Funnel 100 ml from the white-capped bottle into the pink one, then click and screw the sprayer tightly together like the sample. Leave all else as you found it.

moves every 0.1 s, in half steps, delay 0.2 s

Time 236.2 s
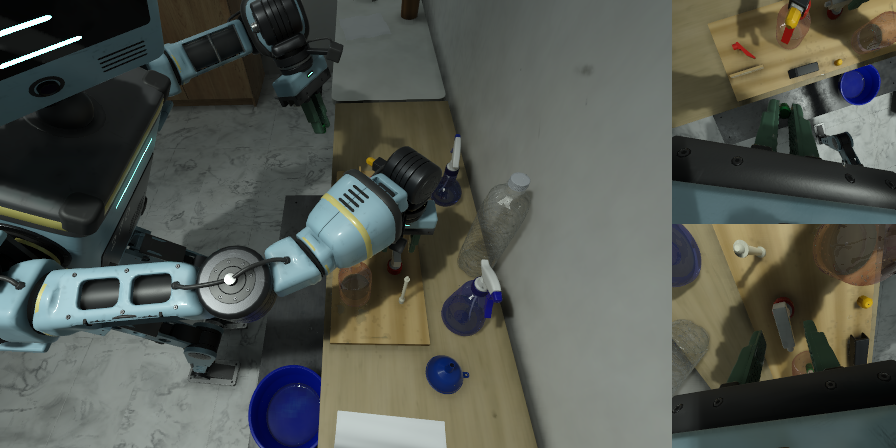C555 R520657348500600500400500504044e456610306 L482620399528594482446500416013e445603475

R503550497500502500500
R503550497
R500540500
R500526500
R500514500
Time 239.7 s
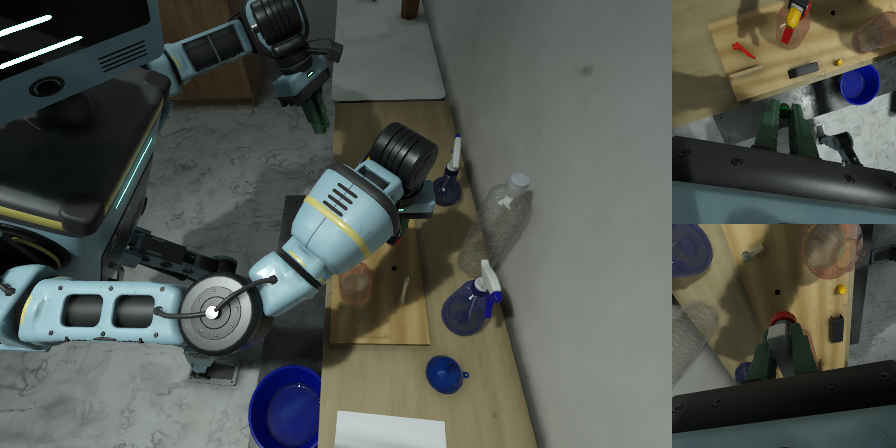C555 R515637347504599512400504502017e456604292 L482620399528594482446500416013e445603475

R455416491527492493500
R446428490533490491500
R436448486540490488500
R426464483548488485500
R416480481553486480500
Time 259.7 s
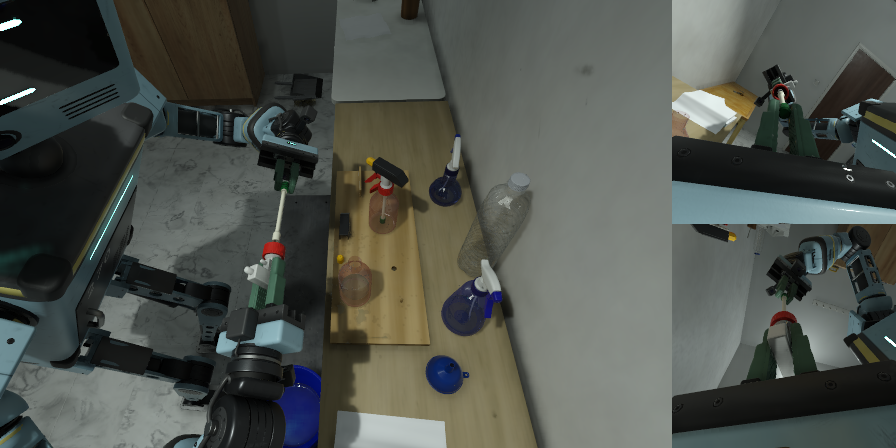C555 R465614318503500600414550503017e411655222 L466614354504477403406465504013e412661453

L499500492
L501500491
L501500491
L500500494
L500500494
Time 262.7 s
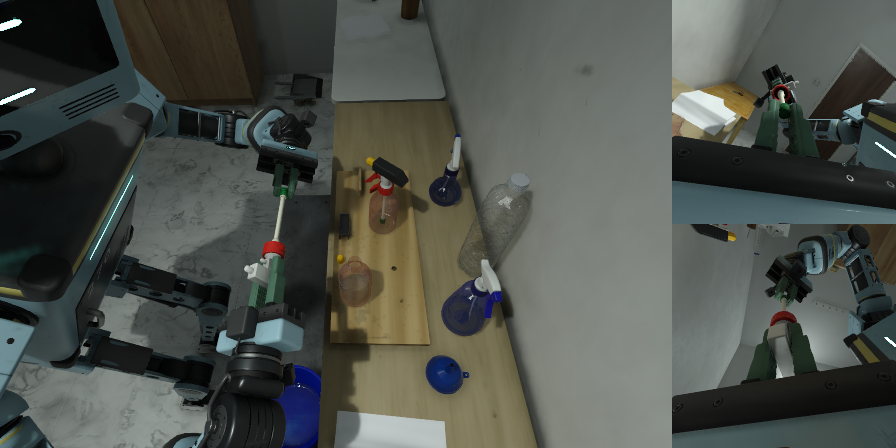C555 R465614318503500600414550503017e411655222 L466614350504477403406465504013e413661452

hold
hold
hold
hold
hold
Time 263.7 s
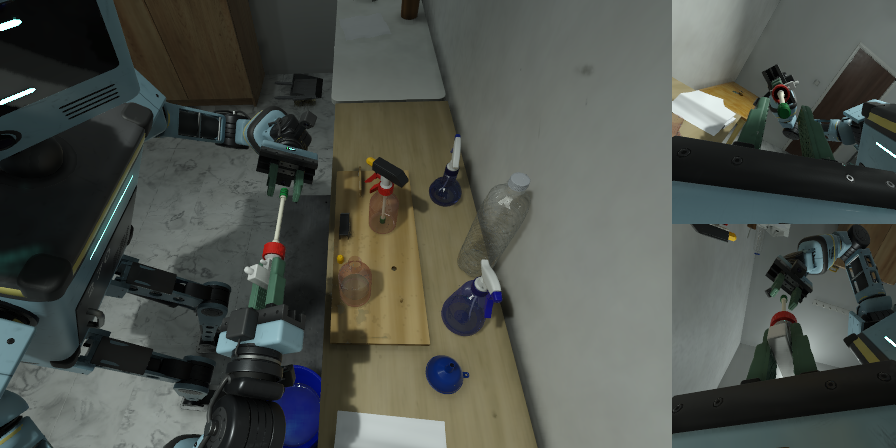C555 R465614318503500600414550503017e411655222 L466614350504477403406465504034e414661452

hold
hold
hold
hold
hold
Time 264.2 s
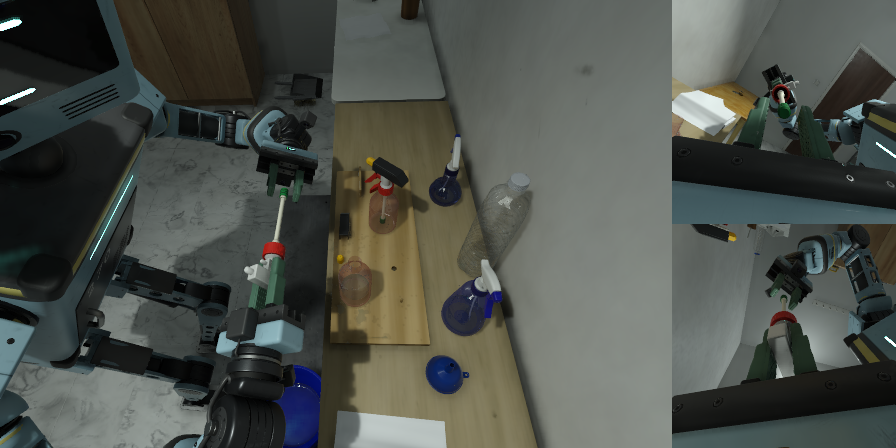C555 R465614318503500600414550503017e411655222 L466614350504477403406465504034e414661452

hold
hold
hold
hold
hold
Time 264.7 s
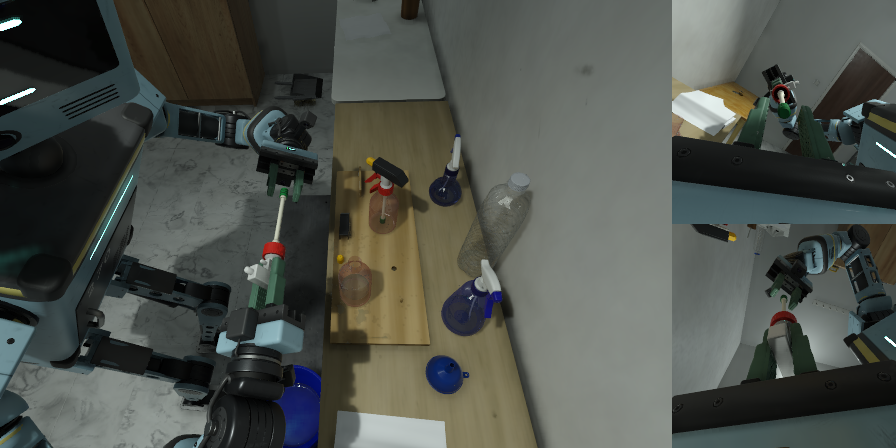C555 R465614318503500600414550503017e411655222 L466614350504477403406465504034e414661452

hold
hold
hold
hold
hold
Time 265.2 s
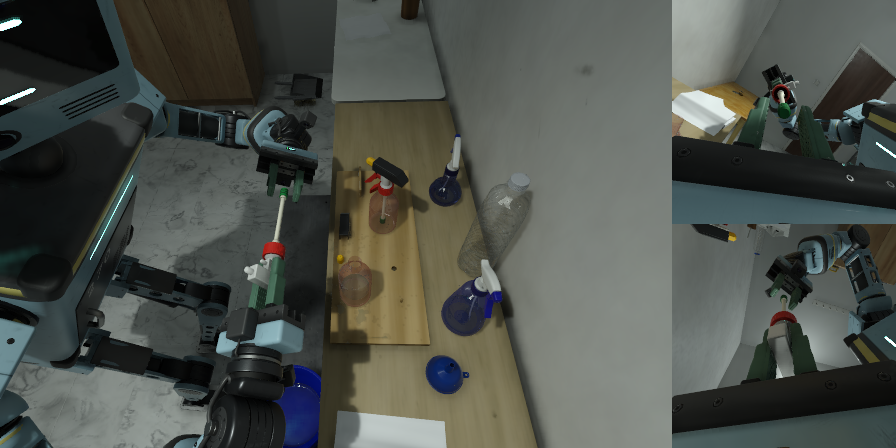C555 R465614318503500600414550503017e411655222 L466614350504477403406465504034e414661452

hold
hold
hold
hold
hold
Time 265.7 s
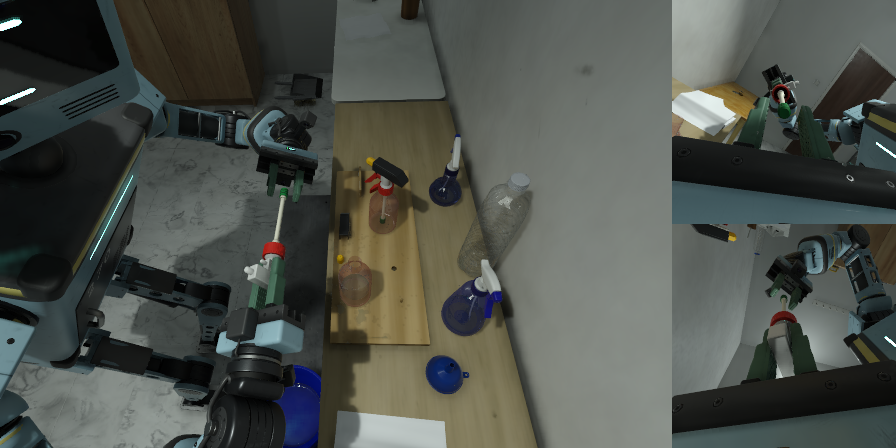C555 R465614318503500600414550503017e411655222 L466614350504477403406465504034e414661452

hold
hold
hold
hold
hold
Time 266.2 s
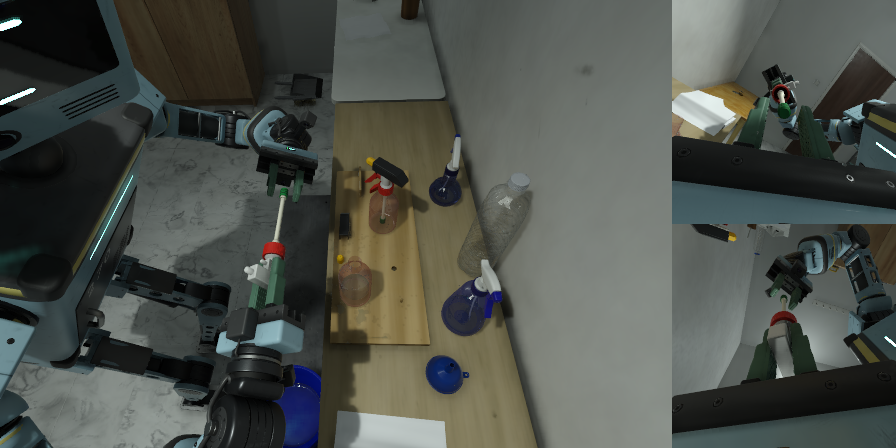C555 R465614318503500600414550503017e411655222 L466614350504477403406465504034e414661452

hold
hold
hold
hold
hold
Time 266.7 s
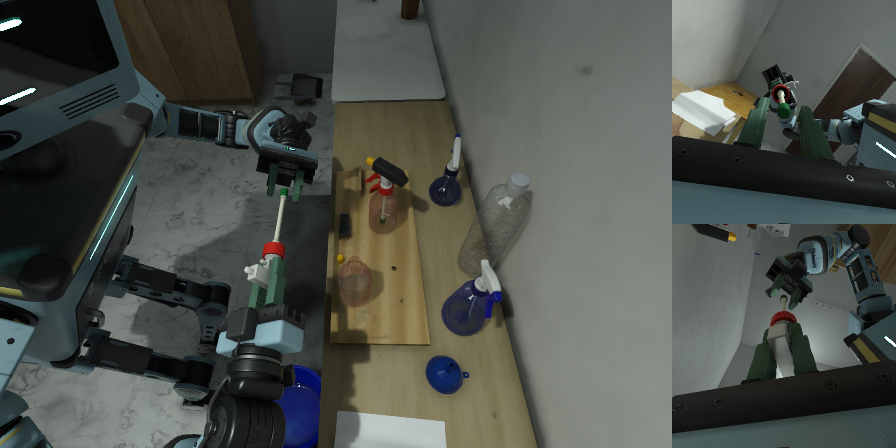C555 R465614318503500600414550503017e411655222 L466614350504477403406465504034e414661452

R500500504500500489500 L500500526
R499502509499500477500 L502498551503500503494
R499504518499500455500 L505492554515500515500
R497504525499500435500 L511486541527502530500
R497504529499500425500 L516482528538502540500
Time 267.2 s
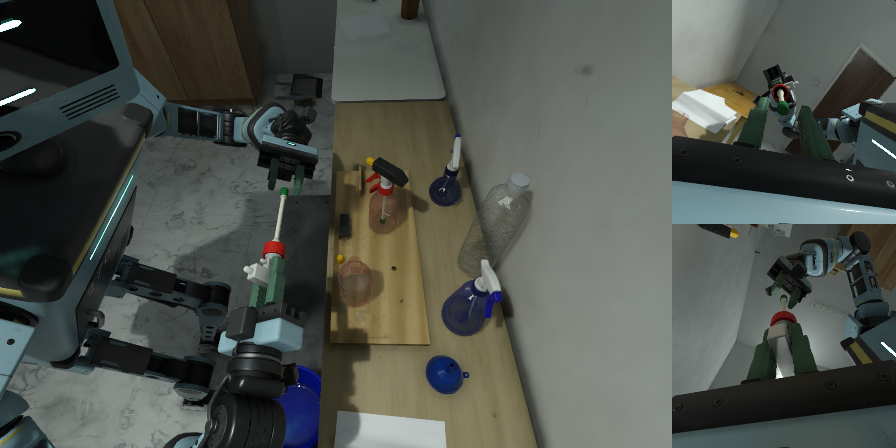C555 R465614319503500600418557503017e412656223 L466614355504478403407464504028e411660454

R499506529498500421500e511528541 L523482523543500547500
R499506529498500423500 L533488534547494550500
R498506527499500429500 L547498546547488550500
R498504520498500447500 L559506558546484548500
R499502513500500468500 L565510564548480547500
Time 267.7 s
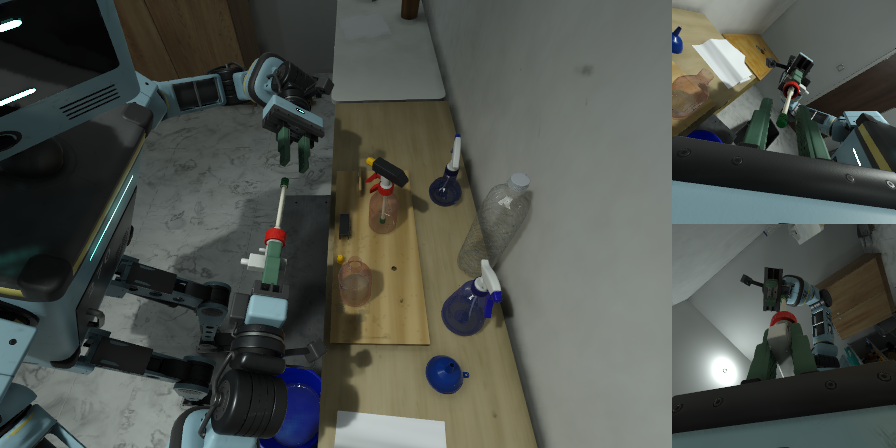C555 R465616326503499600472596501017e414663233 L471611364506515401426435486028e418633469

R500502506500500485500 L569510567548478547500
L569510567546476544500
L570510569547472541500
R499498498500500500500 L568510569548468537500
L568512569549464534500
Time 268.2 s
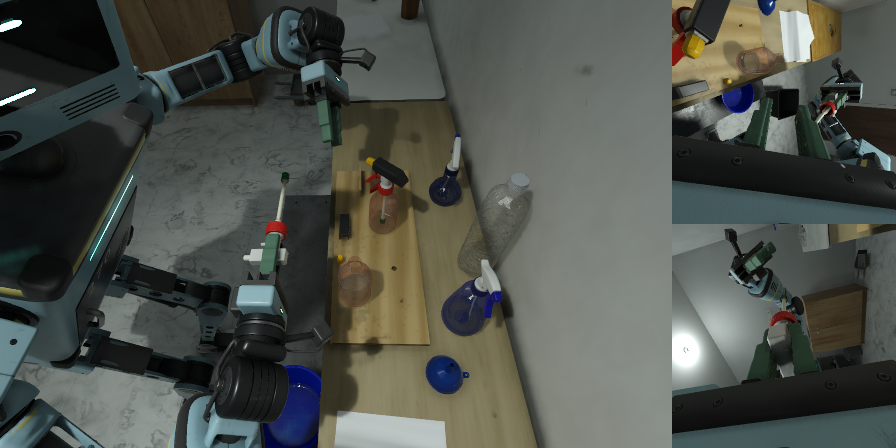C555 R464617329502500600499600500017e415665236 L489613381506559419464426443028e429616466

R500500500 L565516568547462530500
L557528559544464527500
L547544552540468523500
L536564539535472518500
L525584529531472513500
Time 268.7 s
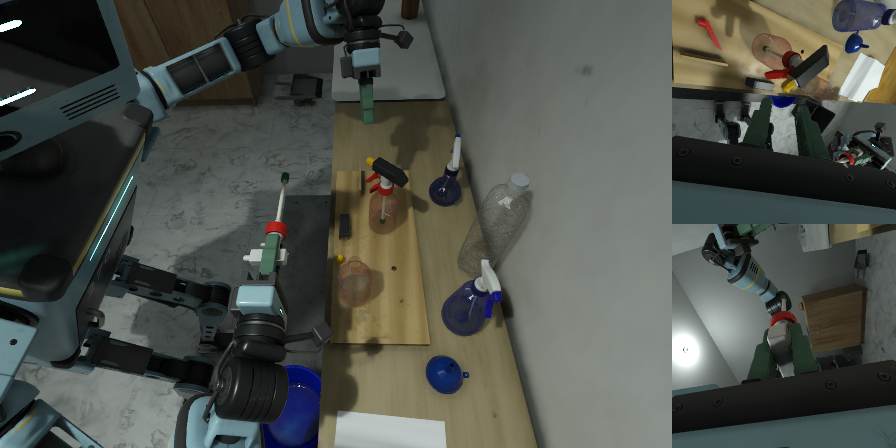C555 R464617329502500600499600500017e415665236 L507617399505588454507453412028e441602455

L514600518527476508500
L507610512526478505500
L506612508524480505500
L504610509524480505500
L504600509521480504500
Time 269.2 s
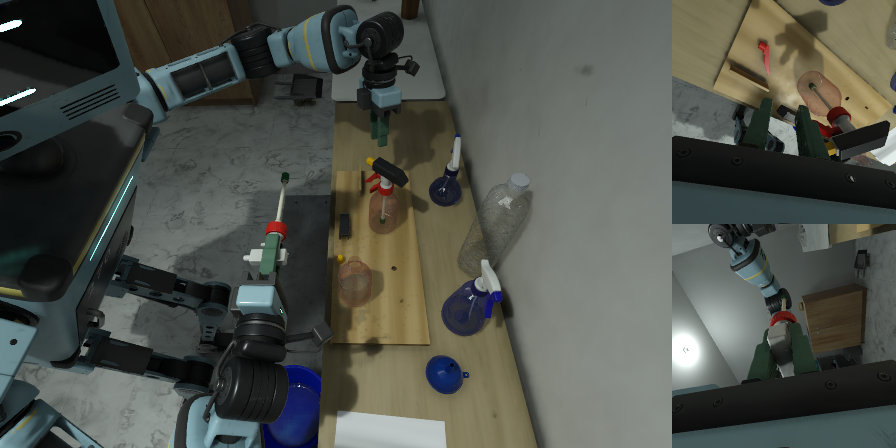C555 R464617329502500600499600500017e415665236 L513639406502598481533482408028e444605450

L503584507517484504500
L502556506512490502500
L501534502507494501500e502504495
L500514500
L500504500
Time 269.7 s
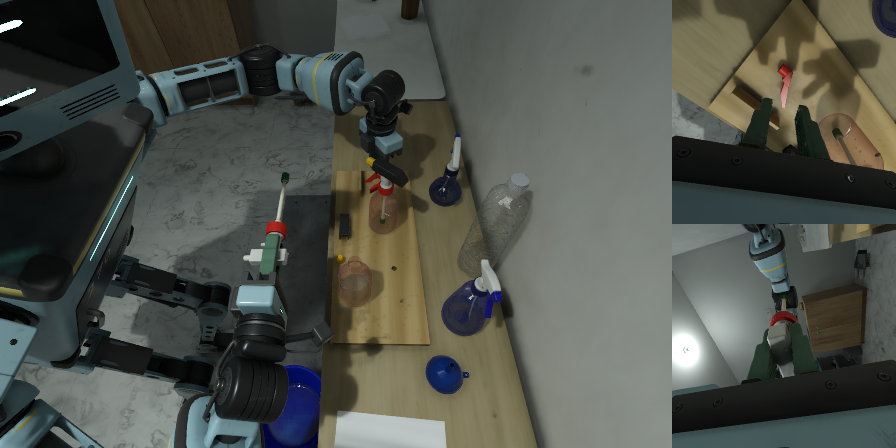C555 R464617329502500600499600500017e415665236 L514663408500600499548499412028e446614447

hold
hold
hold
hold
L500510500
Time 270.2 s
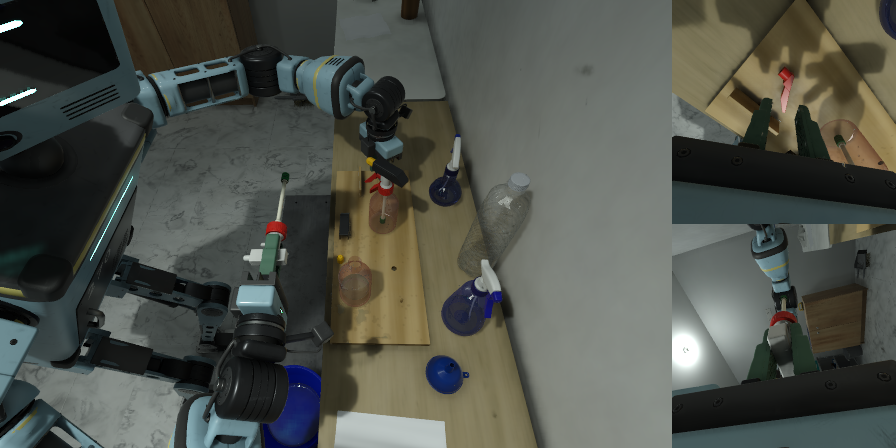C555 R464617329502500600499600500017e415665236 L514665408500600500549500413028e446613447

L500522500
L502538499
L502548499502502499500
L500546500
L500534500
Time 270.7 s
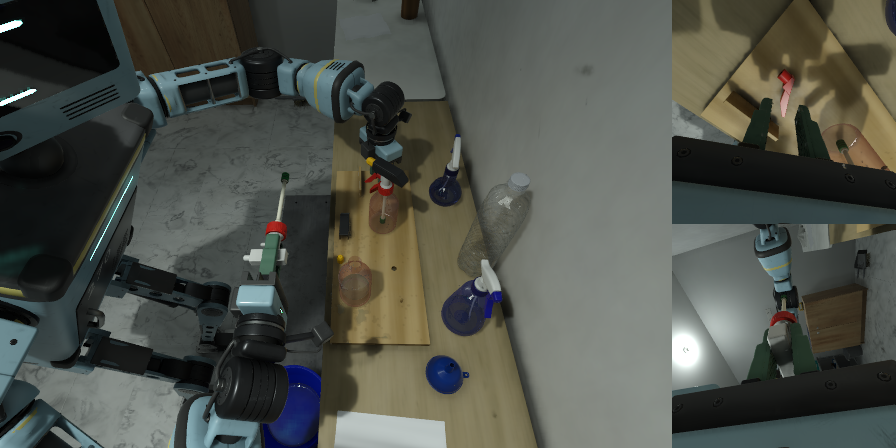C555 R464617329502500600499600500017e415665236 L514669408500600500549500413028e446615446

L500524500
L500514500
L500506500
hold
L500500500500500500472
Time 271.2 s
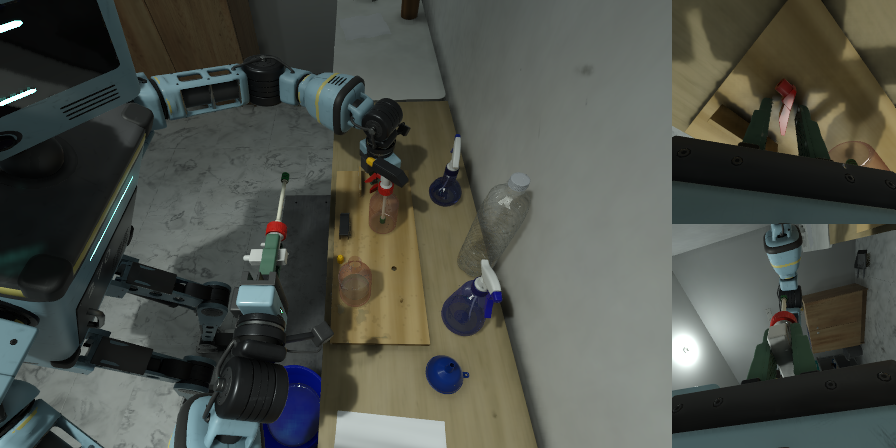C555 R464617329502500600499600500017e415665236 L514678408500600500548500412028e446619445

hold
hold
hold
hold
hold
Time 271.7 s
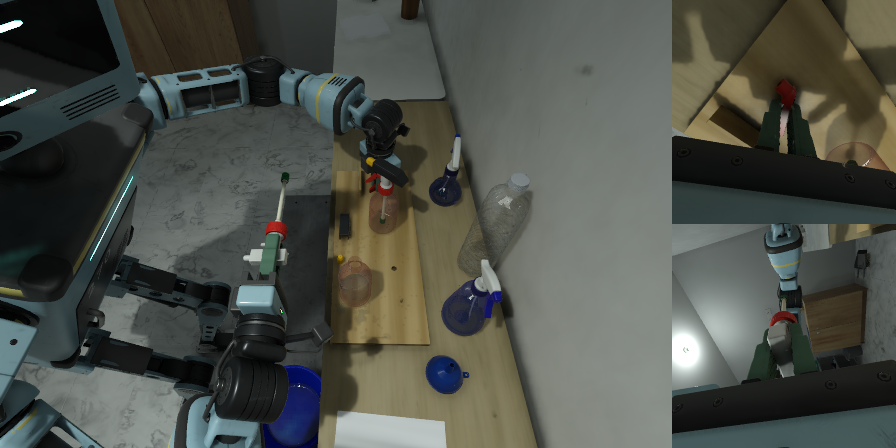C555 R464617329502500600499600500017e415665236 L514678408500600500548500412009e446619445

hold
hold
hold
hold
hold
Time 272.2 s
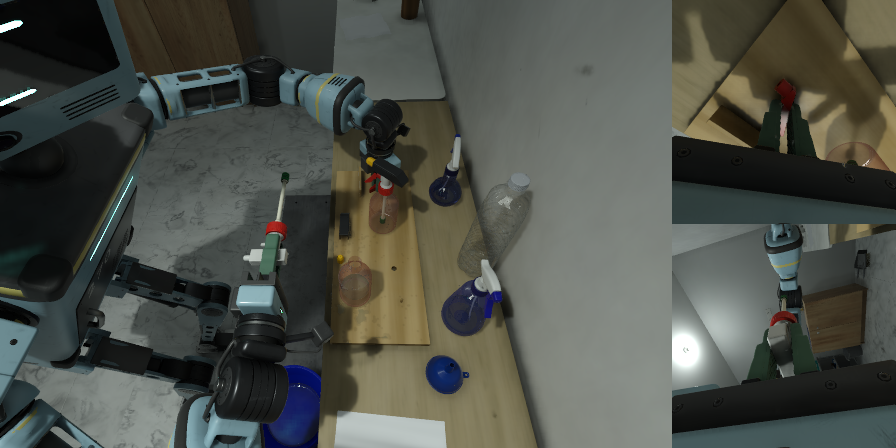C555 R464617329502500600499600500017e415665236 L514678408500600500548500412009e446619445

hold
hold
hold
hold
L499484498
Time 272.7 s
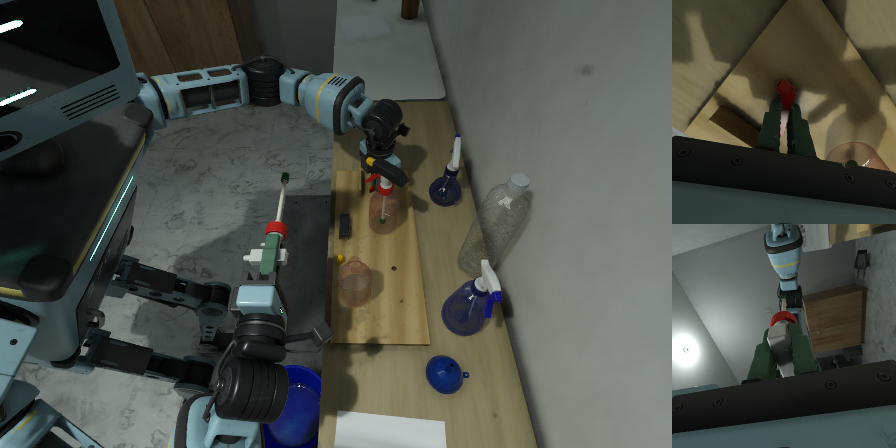C555 R464617329502500600499600500017e415665236 L514678408500600500548500412009e446619445

L499464498
L496434502
L493412503
L482398503
L476394504499500503500
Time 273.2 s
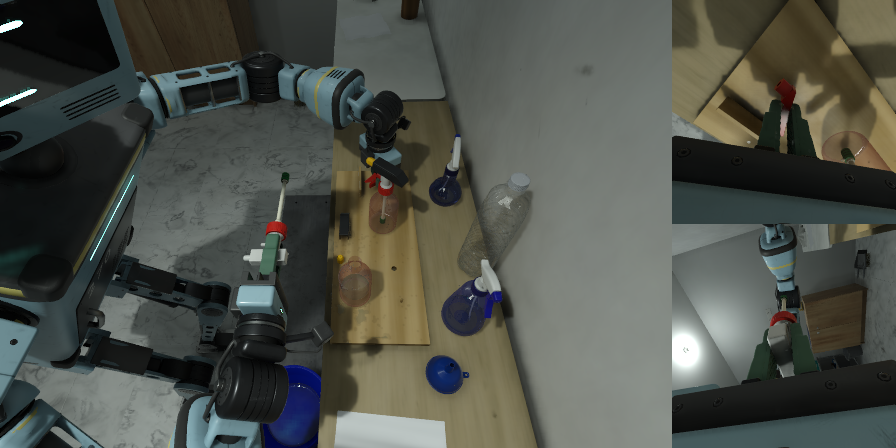C555 R464617329502500600499600500017e415665236 L514671408500600501548500412009e446616446

L471390503
L469390504
L470390506e486440514
L470392506e486424512
L469390504e480414508
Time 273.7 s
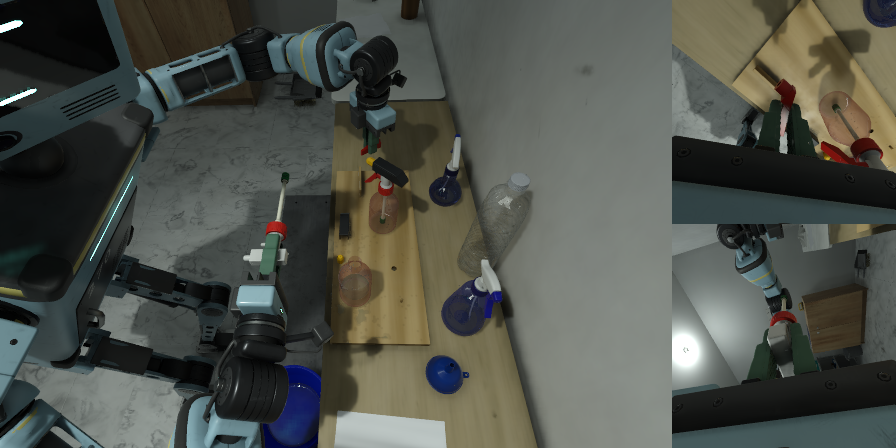C555 R464617329502500600499600500017e415665236 L507642409500600500548500412009e444604451

L468396500500502500500e476414505
L461408490500508500500e476426504
L455424475500514500500e478440500
L446448458498520501500e483458501
L440468443498528501500e487474501
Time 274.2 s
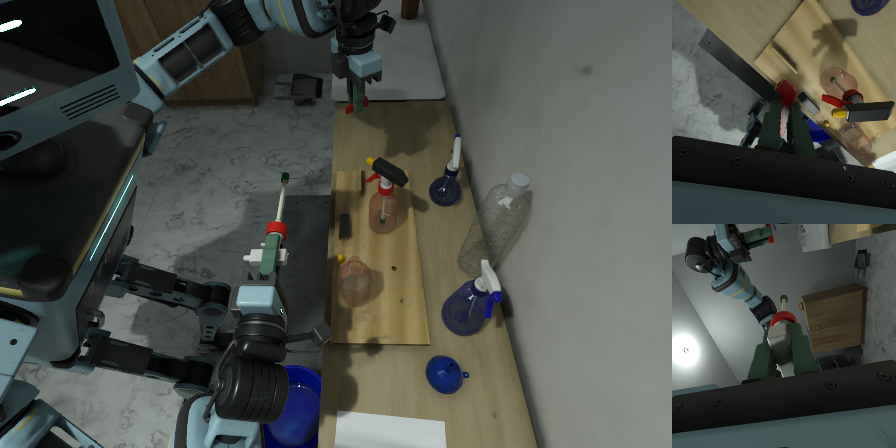C555 R464616329502500600499600500017e415664236 L498614410500600500546500411009e439583453

L432484429498534501500e498484494
L425494418499538503500e502488490
L423498413500540500500
L425500412500540500500
L427500411498544501500
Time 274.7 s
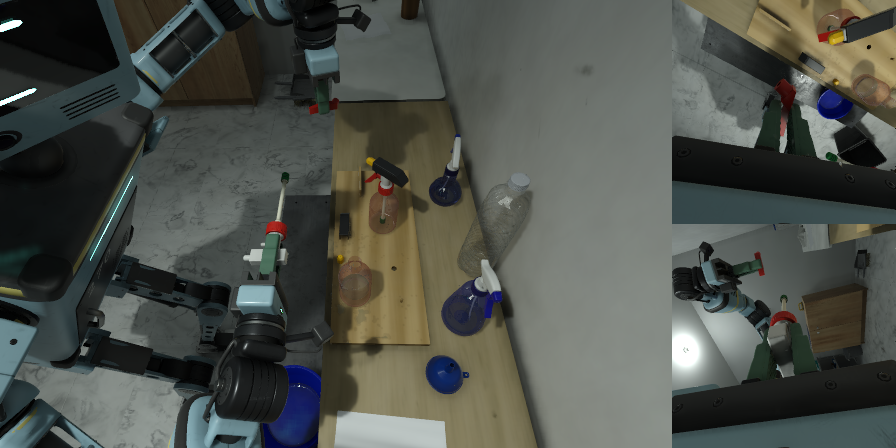C555 R464617329502500600499600500017e415665236 L481606394499600500521500402009e436576452

L432500409498548501500
L437500405498552501500
L442500401499558503500e532482435
L450500400498562501500
L453498396498566501500
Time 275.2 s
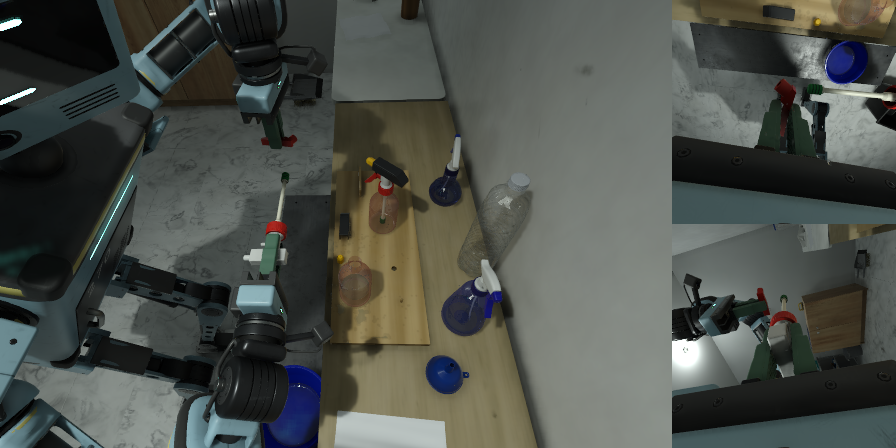C555 R464617329502500600499600500017e415664236 L461606370500600500478500402009e442572442

L454500394498568501500
L458502398497566499500
L468508412497558499500
L479516429498546501500
L495526452498532501500
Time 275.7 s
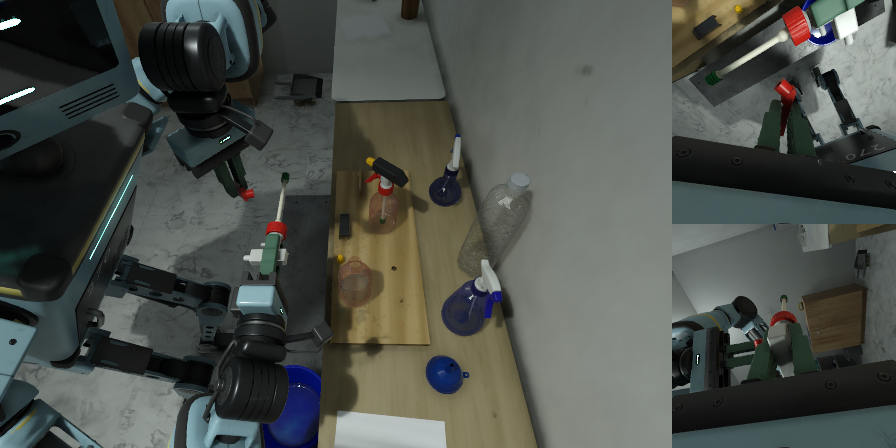C555 R464617329502500600499600500017e415664236 L448606343499600500426499433009e450570419

L508534473500518500500
L515538489499508498500
L518536497
L515526500
L509514501
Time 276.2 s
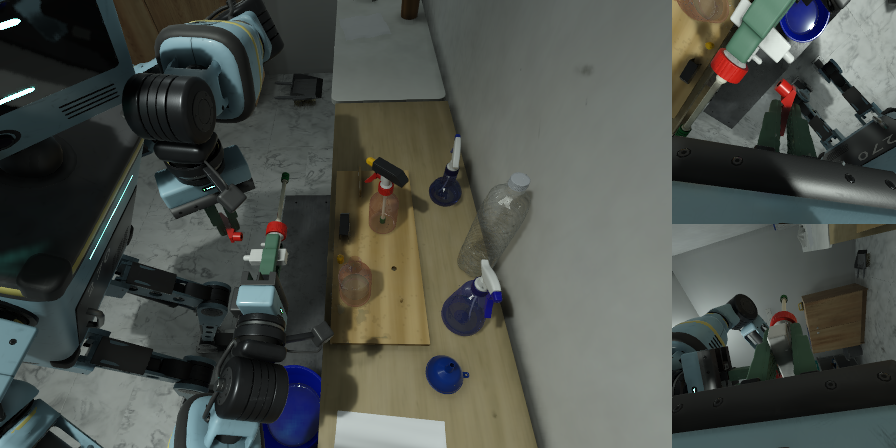C555 R464617329502500600499600500017e415664236 L447613331499600500411499455009e454574407

L504506500
hold
hold
hold
hold
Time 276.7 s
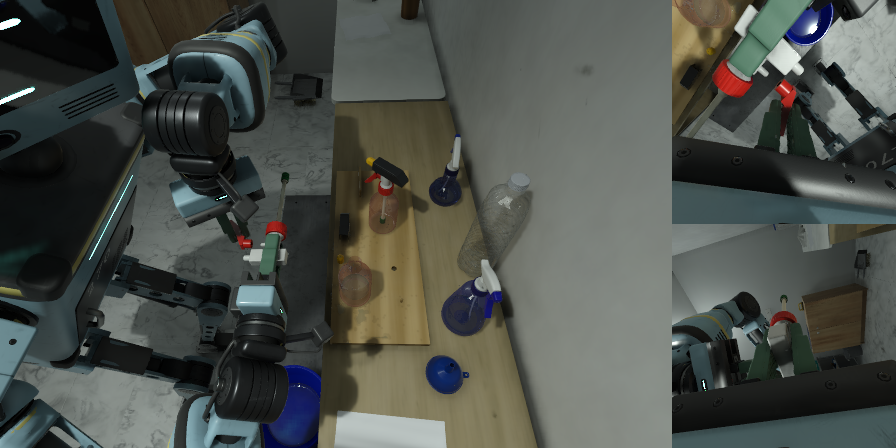C555 R464617329502500600499600500017e415664236 L449617331499600499411499455009e455577408

hold
hold
hold
hold
hold
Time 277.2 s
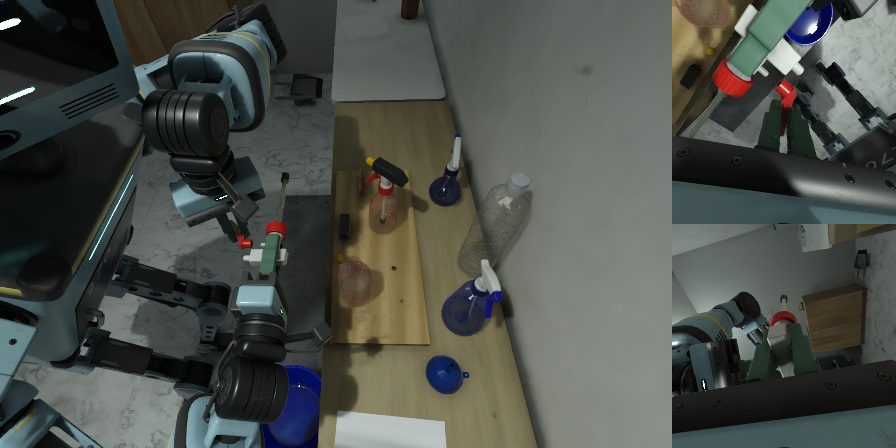C555 R464617329502500600499600500017e415664236 L449617331499600499411499455009e455577408

hold
hold
hold
L502502499
L503504501
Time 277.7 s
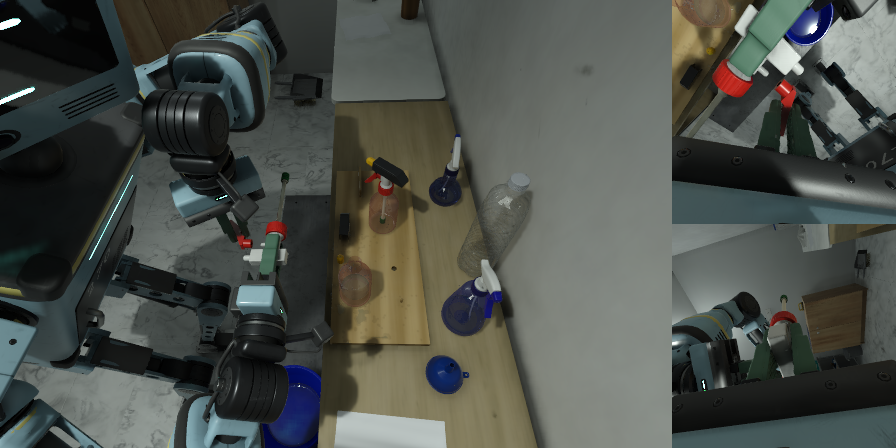C555 R464617329502500600499600500017e415664236 L449617331499600499411499455009e455577408

L505508502
L509510505502500499500e499498503
L508510503
L505506502502500499500
hold
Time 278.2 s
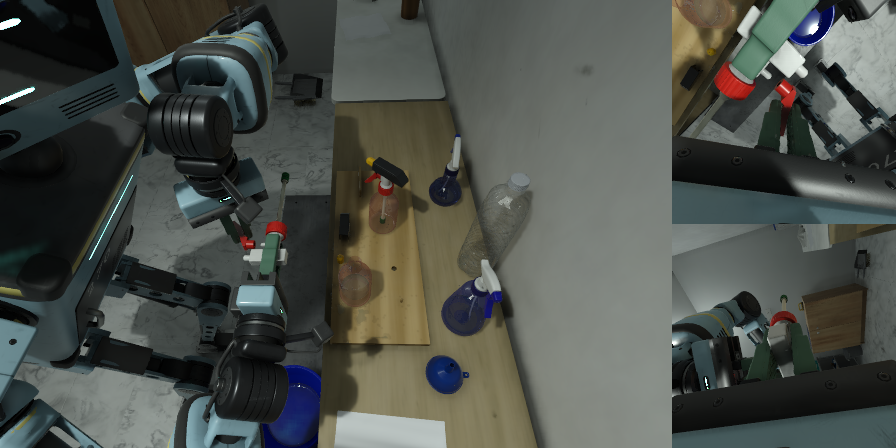C555 R464617329502500600499600500017e415664236 L451619332499600500411499455009e455577408

hold
hold
hold
hold
hold
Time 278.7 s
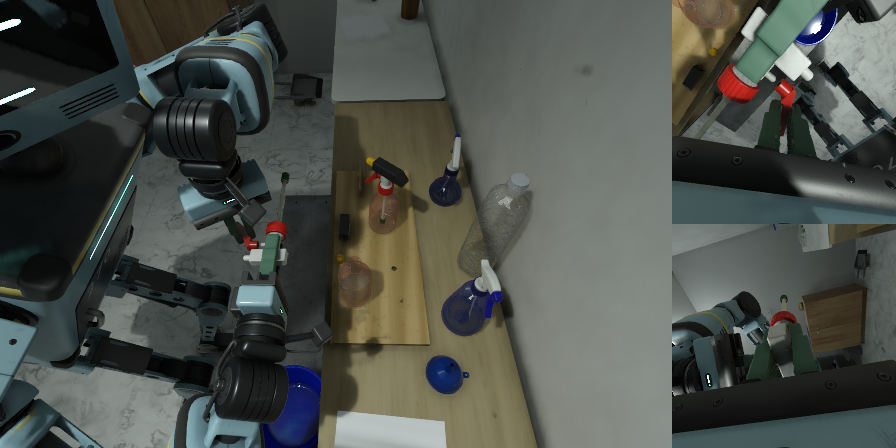C555 R464617329502500600499600500017e415664236 L451619332500600501411500455009e455577408

hold
hold
hold
hold
hold
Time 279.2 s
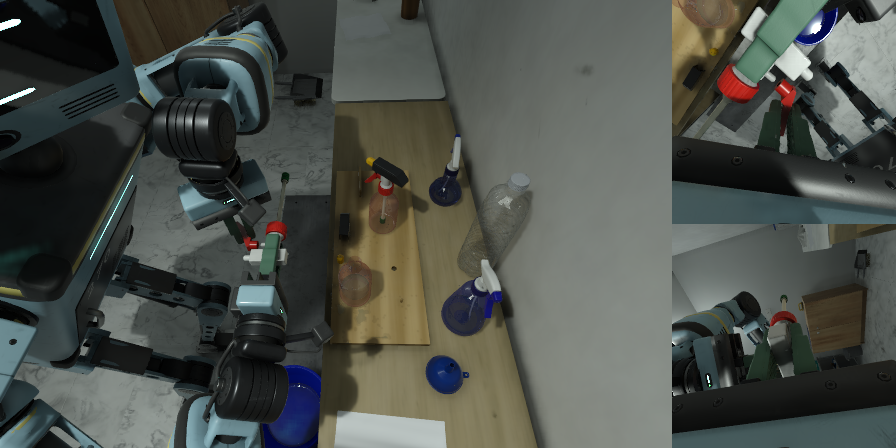C555 R464617329502500600499600500017e415664236 L451619332500600501411500455009e455577408

hold
hold
hold
hold
hold
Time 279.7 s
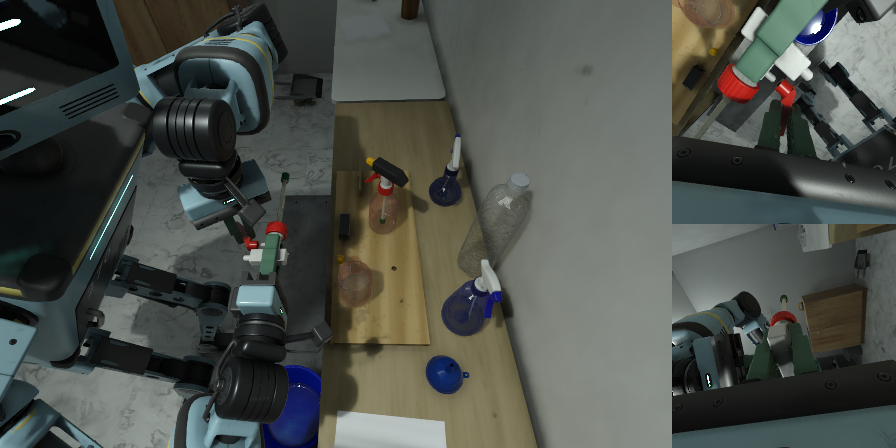C555 R464617329502500600499600500017e415664236 L451619332500600501411500455009e455577408

hold
hold
hold
hold
hold
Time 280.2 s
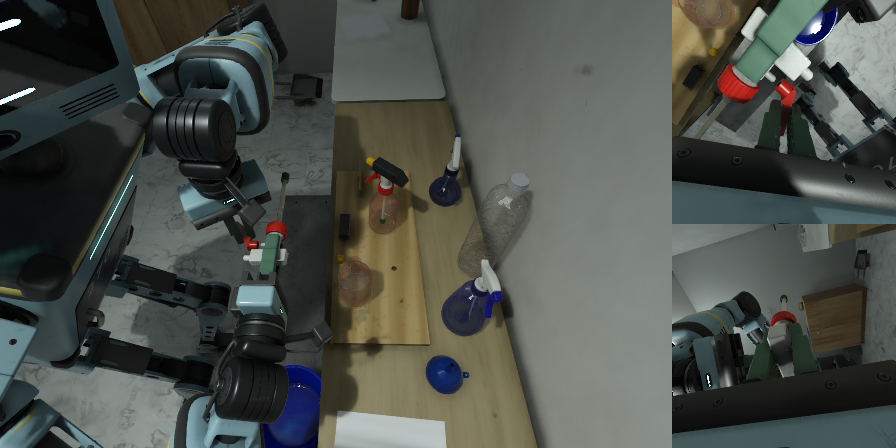C555 R464617329502500600499600500017e415664236 L451619332500600501411500455009e455577408

hold
hold
hold
hold
L502500499
